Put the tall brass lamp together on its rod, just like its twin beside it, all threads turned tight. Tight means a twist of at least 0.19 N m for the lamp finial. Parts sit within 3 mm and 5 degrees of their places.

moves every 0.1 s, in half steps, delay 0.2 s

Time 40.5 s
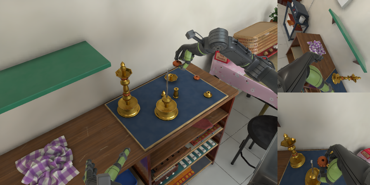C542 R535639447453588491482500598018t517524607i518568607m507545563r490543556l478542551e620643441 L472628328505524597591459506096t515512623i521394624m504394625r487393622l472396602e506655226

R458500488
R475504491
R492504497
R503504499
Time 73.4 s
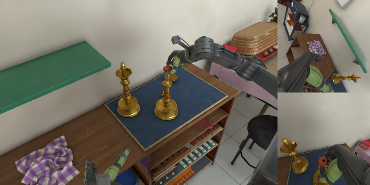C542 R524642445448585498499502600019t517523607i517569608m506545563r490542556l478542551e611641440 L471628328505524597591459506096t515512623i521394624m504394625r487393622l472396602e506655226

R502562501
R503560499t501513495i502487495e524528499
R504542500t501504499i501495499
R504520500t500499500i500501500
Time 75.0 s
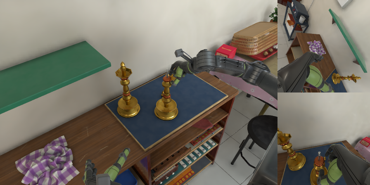C542 R530655445448585498499502600030t515516607i516578607m506544574r490540566l478540558e623648440 L471628328505524597591459506096t515512623i521394624m504394625r487393622l472396602e506655226

R537538581500512500500t500502500i500499500
R524548590502514501500t501507499i501494498m500500498r500501498l500501498e543506496
R517554595502516501500t500499500i500498500m500499500r500501500l500501500
R513556593502516501500t500506499i501492498m500500498r500500498l500500499
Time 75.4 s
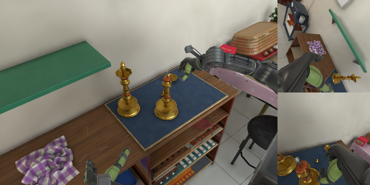C542 R540660458448585501506502600022t516521606i517573607m506544574r490540566l479539560e635649440 L472628328505524597591459506096t515512623i521394624m504394625r487393622l472396602e506655226

R511556592502516501500t500499500i500499501m500500501r500500501l500500501
R509556592502516501500i500503501
R506558593502516501500l500500501
R504558592502518501500t500499501
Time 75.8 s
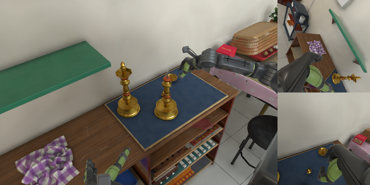C542 R543672479448585508518501598016t516524606i517567607m506543573r490540565l479539559e636652439 L472628328505524597591459506096t515512623i521394624m504394625r487393622l472396602e506655226

R505558590503518502500e473512498
R503556586503516502500
R501546574502512501500
R500534554502510501500
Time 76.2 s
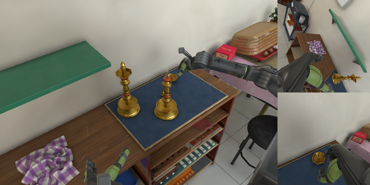C542 R544685499449584515529501596020t516523607i517571607m506543574r490541566l479539560e631655438 L472628329505524597591459506096t515512623i521394624m504394625r487393622l472396602e506655226

R499516528502506501500
R499502506
hold
R501496498
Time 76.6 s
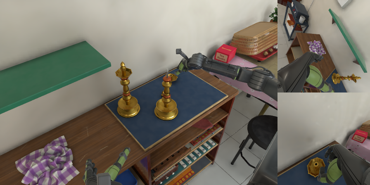C542 R544692509449584518534500594020t516523607i517571607m506543574r490541566l479539560e626656438 L471628329505524597591459506096t515512623i521394624m504394625r487393622l472396602e506655226

hold
hold
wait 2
R501496498
hold
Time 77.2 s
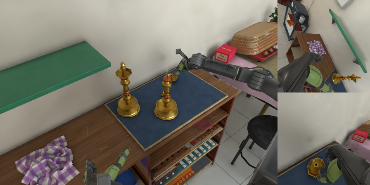C542 R544691509449584519535500594020t516523607i517571607m506543574r490541566l479539560e626656438 L472628328505524597591459506096t515512623i521394624m504394625r487393622l472396602e506655226

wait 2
R486528503
R473556509
R466562509
R469546512t501505499i500495500
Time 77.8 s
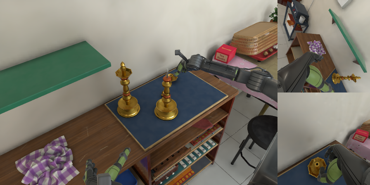C542 R541697510449584518534500594020t516523607i517571607m506543574r490541566l479539560e622658437 L472628328505524597591459506096t515512623i521394624m504394625r487393622l472396602e506655226

R479528508
R489514503t501504500i500495500
Ri500495500
Rt500501500i501495500
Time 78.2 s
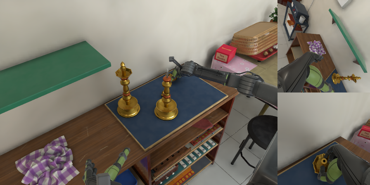C542 R536705512449584518534500594013t517527606i517567608m506543574r490541566l479539560e614660435 L471628328505524597591459506096t515512623i521394624m504394625r487393622l472396602e506655226

Rt500502500i501495500
Rt500503500i501495500
Rt500504500i500501500
Rt500504500i499501500
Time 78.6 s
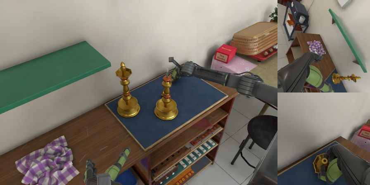C542 R536705512449584519535500594008t517529606i518562608m506543574r490541566l479539560e614660435 L472628329505524597591459506096t515512623i521394624m504394625r487393622l472396602e506655226

Rt500502499i500496498
Rt501507496i502488495m500500498r500500497l500500498
Rt502513493i504483491m500500497l501500497
Rt502515492i503483490m500500497r500500497
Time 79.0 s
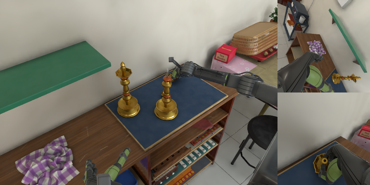C542 R536705512449584519535500594006t517531606i518561608m506543573r490541565l479539559e614661435 L472628328505524597591459506096t515512623i521394624m504394625r487393622l472396602e506655226

R502488497t502517491i504483490m500500497r500500497l501501497
R505470491m500500497
R510444480500498500500i502483490m500500497r500500497l500500498
R516422463502492501500m500500497r500500497l500500498e553478517
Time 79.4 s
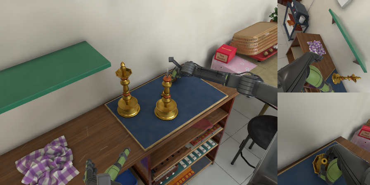C542 R536703511449584518535500594006t518531607i518561608m506543569r490541561l479540555e615660435 L471628329505524597591459506096t515512623i521394624m504394625r487393622l472396602e506655226

R521412447502488501500
R522412438500488500500m500500497r500501497l500501498
R519416434498488499500
R518418433498488499500
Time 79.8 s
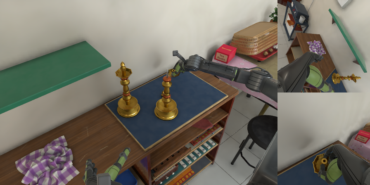C542 R539686501448584516528500596006t518531607i519561609m506544566r491541558l479540553e627656438 L472628328505524597591459506096t515512623i521394624m504394625r487393622l472396602e506656226

R517418431500488500500m500501498r499501499l500501499
R516420428500488500500e534472507
R515422427500488500500e524468508
R512422427498488499500
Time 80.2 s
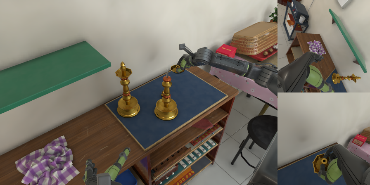C542 R542670486447584512520499598006t518531607i519561609m506544563r490542557l478542552e635651439 L472628329505524597591459506096t515512623i521394624m504394625r487393622l472396602e506655226

R509422425498488499500
R505424423500488500500
R502426421500488500500
R497426421498486499500
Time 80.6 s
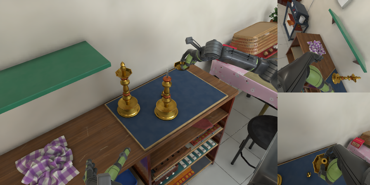C542 R544654470447584507512499599006t518531607i519561609m506545563r490542557l478542551e637646440 L472628329505524597591459506096t515512623i521394624m504394625r487393622l472396602e506655226

R491428419498486499500
R485432418500488500500e455472508
R480442426500490500500e447472505
R477456441500492500500e451474503
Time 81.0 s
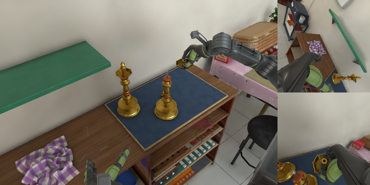C542 R542640453446584502504500600006t518531607i519561609m506545563r490542557l478542551e630641442 L472628329505524597591459506096t515512623i521394624m504394625r487393622l472396602e506655226

R481472462498494499500e470476503
R492486483
hold
hold
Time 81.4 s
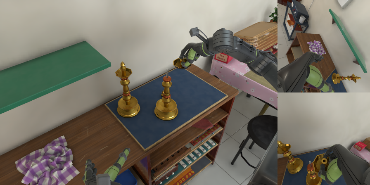C542 R538634444447585500500500600006t518531607i519561609m506545563r490542557l478542551e623636443 L471628328505524597591459506096t515512623i521394624m504394625r487393622l472396602e506655226

hold
hold
hold
R472496499503500499500
R444496499504500498500
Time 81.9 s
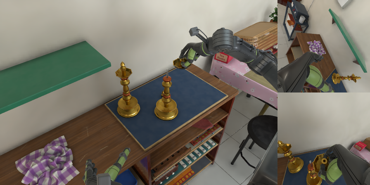C542 R538634445447585500499500600006t518531607i519561609m506545563r490542557l478542551e623636443 L472628328505524597591459506096t515512623i521394624m504394625r487393622l472396602e506655226

R431498497
R437498499
R462502500
R488504500
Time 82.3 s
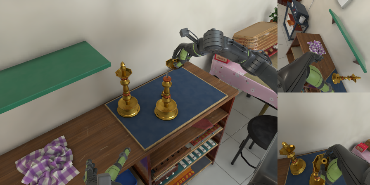C542 R526634445448585501499499600006t518531607i519561609m506545563r490542557l478542551e611635441 L471628328505524597591459506096t515512623i521394624m504394625r487393622l472396602e506655226

R502504501
R504506500
R504510500
R503512499
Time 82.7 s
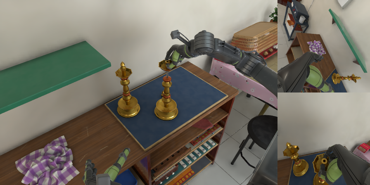C542 R523636445448585501499498600006t518531607i519561609m506545563r490542557l478542551e609636441 L472628328505524597591459506096t515512623i521394624m504394625r487393622l472396602e506655226

R503508499
hold
hold
hold
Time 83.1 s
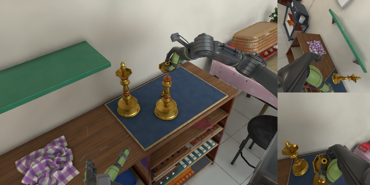C542 R523638445448585501499498600006t518531607i519561609m506545563r490542557l478542551e610637441 L471628328505524597591459506096t515512623i521394624m504394625r487393622l472396602e506655226

hold
hold
R504496500
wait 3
R503522499
R502544501
R503546502e516520501
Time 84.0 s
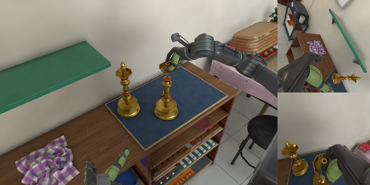C542 R523640445448585501499498600006t518531607i519561609m506545563r490542557l478542551e611638441 L471628328505524597591459506096t515512623i521394624m504394625r487393622l472396602e506655226

R504530500t500513493i502486492r500501499
R504520500t500504498i500495498
R502512501t500499500i499501500r500499500
Rt500496501i499503500r500499500
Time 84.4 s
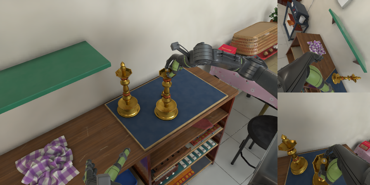C542 R523648445448585501499498600006t518531607i521561609m506545563r490543556l478542551e613642441 L471628328505524597591459506096t515512623i521394624m504394625r487393622l472396602e506655226

Rt500494501i499505500
R503500499t499491501i498510499m500499505r500498503l501498502
R503500499t499496499i498507499m500500506r500499506l500499503
Ri499503499m500500507l500498506
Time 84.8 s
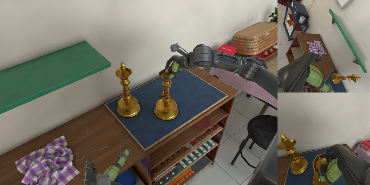C542 R523649445448585501499498600016t518525608i518567609m506544564r490541557l478541552e613642440 L471628328505524597591459506096t515512623i521394624m504394625r487393622l472396602e506655226

Rm500500506r500500503
Rm500499505r500500502l500500503
R507494500r500500502l501500502
R514486500t500501500r500500502
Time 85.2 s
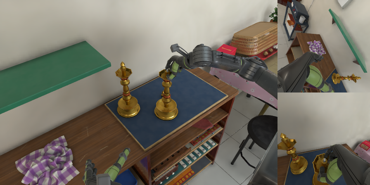C542 R523649445448585501499498600018t517524607i517570608m506543573r490540562l478539558e613642440 L471628328505524597591459506096t515512623i521394624m504394625r487393622l472396602e506655226

R531476500r500500502
R551470501r500500502l500500501
R569478507499496502500t499500500
R576498514499490502500
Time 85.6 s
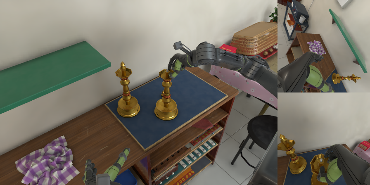C542 R529645445448585501499498600017t517524607i517570608m506543574r490540565l479539559e617641441 L471628328505524597591459506096t515512623i521394624m504394625r487393622l472396602e506655226

R566528527500484500500t500499500
R544556543500478500500e602514490
R520576552500476500500e584518486
R501582555499478502500e558518486
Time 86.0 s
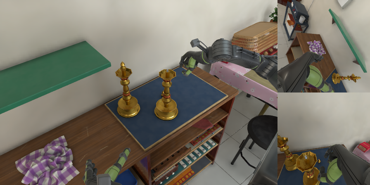C542 R541650450448585495488499599018t517524607i517570608m506543574r490540566l479539560e637643441 L472628328505524597591459506096t515512623i521394624m504394625r487393622l472396602e506655226

R489582556499478502500
R481580557500476500500
R475578555500476500500
R471578555500478500500
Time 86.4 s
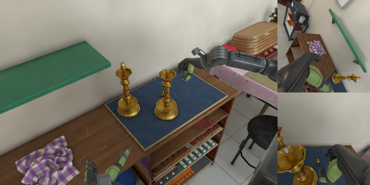C542 R540668461450585485471500596018t517524607i517570608m506543574r490540566l479539560e646647439 L472628328505524597591459506096t515512623i521394624m504394625r487393622l472396602e506655226

R466578554502478501500
R463578552501478503500
R466568547499480502500
R470554538500484500500
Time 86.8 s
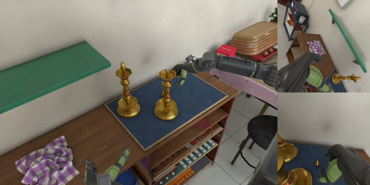C542 R534685473453585476455500589018t517524607i517570608m506543574r490540566l479539560e640653438 L472628328505524597591459506096t515512623i521394624m504394625r487393622l472396602e506655226

R478532524502490501500
R490514508
hold
hold
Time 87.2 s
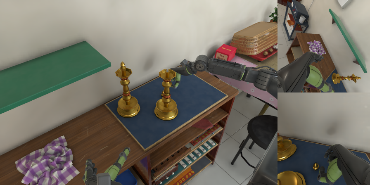C542 R529693478454584472448500585018t517524607i517570608m506543574r490540566l479539560e633656438 L471628329505524597591459506096t515512623i521394624m504394625r487393622l472396602e506655226

hold
hold
hold
hold
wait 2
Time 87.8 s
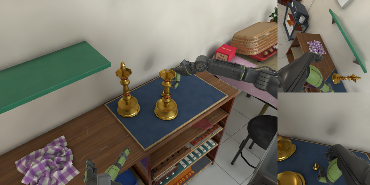C542 R529693478454585472448500585018t517524607i517570608m506543574r490540566l479539560e633656438 L472628328505524597591459506096t515512623i521394624m504394625r487393622l472396602e506655226

hold
R489528488
R477556481499498497500
R471562478e473520490
R472544480500500500500t500505500i500495500
R479528485
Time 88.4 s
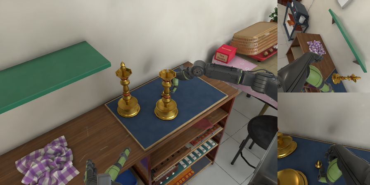C542 R525702475456585471447501585018t517524607i517570608m506543574r490540566l479539560e629660436 L472628328505524597591459506096t515512623i521394624m504394625r487393622l472396602e506655226

R491516492i500495500
R498504496t500502500i500495500
R501500498t500502500i500495500
Rt500502500i500500499
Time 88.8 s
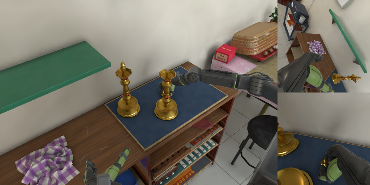C542 R522706473455585472447501585010t517529607i518564608m506543574r490540566l479539560e626662435 L472628328505524597591459506096t515512623i521394624m504394625r487393622l472396602e506655226

Rt500501498i500497498
Rt500502498i501496498m500500499r500500499l500500499
Ri501495499m500500498r500500498l500500498
Rt501503499r500500497
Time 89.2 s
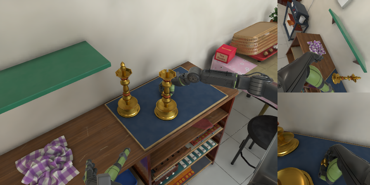C542 R522706473455585472447501585008t517529606i518562607m506543574r490540566l478539559e626662435 L472628328505524597591459506096t515512623i521394624m504394625r487393622l472396602e506655226

Rm500501498l501500498
Ri500496499
Rt499503499m500500498r500501499
R504498500i501495498m500500498r500501498l500501498
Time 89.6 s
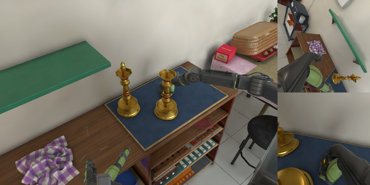C542 R522706473455585472447500585007t519531606i518561607m506544571r490540563l479539557e626662435 L472628328505524597591459506096t515512623i521394624m504394625r487393622l472396602e506655226

R513484506t499504498i501494497m500500498
R524468510i501493497
R541440514t500506497i501492497m500500498r500501499l500500499
R554420512t500507497i501491496m500500497r500501498l500500498
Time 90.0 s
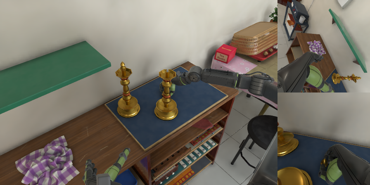C542 R524703474456585472447501585006t518531606i518561608m506544569r490541561l479540555e629660436 L471628329505524597591459506096t515512623i521394624m504394625r487393622l472396602e506655226

R556406509i502491496m500500497r500500497
R548406502t500508496i502490495r500501497l500501498
R539402494500504500500t501509496m500501498
R531400484500510500500t501509495i502489494m500501499
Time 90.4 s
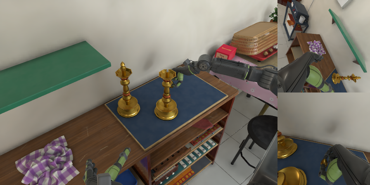C542 R535686476455585472448500585006t518531607i518561608m506544566r490542558l478541553e639653438 L472628328505524597591459506096t515512623i521394624m504394625r487393622l472396602e506655226

R523398474500514500500t501510495e526458507
R517400468500516500500i502488494m500500501r500500501
R510404461500518500500t500511494i502487493
R502406454497518501500t501512494
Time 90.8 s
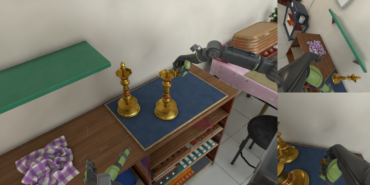C542 R540665472453585477456500590006t518532607i518561608m506545565r490543558l478541552e645644439 L472628329505524597591459506096t515512623i521394624m504394625r487393622l472396602e506655226

R495408447497518501500
R487412440500518500500t501513493i503486492m500500499r499500499
R482422430500518500500
R478434425498518499500t501514492i503485491
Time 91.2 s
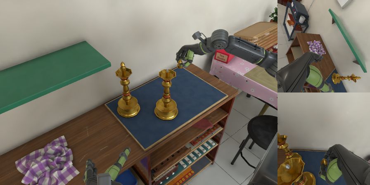C542 R539646461449585484470500595006t518532607i518560608m506545565r490543558l478541552e640639441 L472628329505524597591459506096t515512623i521394624m504394625r487393622l472396602e506655226

R478452432498514499500
R483472447501510498500t501515492i501484490m500500499r500500499l500500499
R492486471500506500500
R499494490
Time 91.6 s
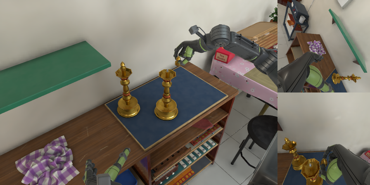C542 R534635448448585490481500598005t517532606i522560608m506545564r490542557l478541552e628635443 L471628328505524597591459506096t515512623i521394624m504394625r487393622l472396602e506655226

hold
hold
Rt504514493i499483490m500500499r500501499
hold
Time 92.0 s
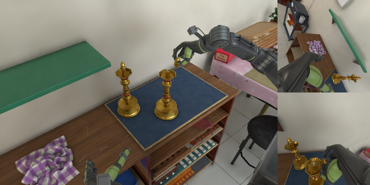C542 R534635447448585490482500598004t516533606i523560608m506545564r490542557l478541551e626635443 L472628328505524597591459506096t515512623i521394624m504394625r487393622l472396602e506655226

hold
R482498496494500494500
R460498492489500491500e447482498
R449498487
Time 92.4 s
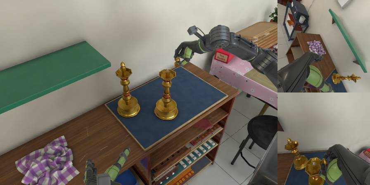C542 R532635446449585489482502598005t518532607i518560608m506545563r490543556l478541551e624634443 L472628328505524597591459506096t515512623i521394624m504394625r487393622l472396602e506655226

R456500487
R475504491500500500500
R493504496
R503506499
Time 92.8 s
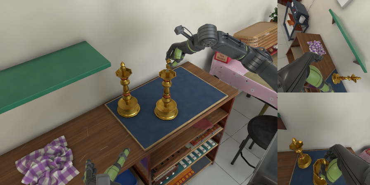C542 R523635444452586486482506598005t518532607i518560608m506545563r490543556l478541551e615633442 L471628328505524597591459506096t515512623i521394624m504394625r487393622l472396602e506655226

R504508500
R503510499
R503512499
R503512499
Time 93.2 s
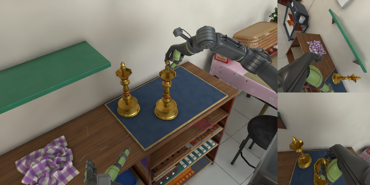C542 R523637444451586486482506598005t518532607i518560608m506545563r490543556l478541551e615634442 L472628328505524597591459506096t515512623i521394624m504394625r487393622l472396602e506655226

hold
hold
hold
R500500500
R500490500
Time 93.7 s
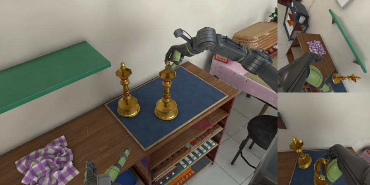C542 R523637444451586486482505598006t519532606i518560608m506545563r490543556l478541551e616634442 L472628328505524597591459506096t515512623i521394624m504394625r487393622l472396602e506655226

R500488500507500504500
R500490500512500507500
R503498499509500505500
R503504499
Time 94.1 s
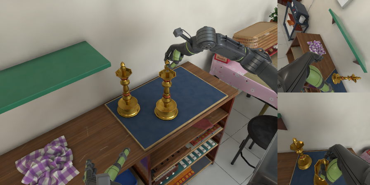C542 R522636444449586490482501598006t519532607i518560608m506545563r490543556l478541551e615634442 L471628328505524597591459506096t515512623i521394624m504394625r487393622l472396602e506655226

R503510502
R503512502
R504508500
R503502499
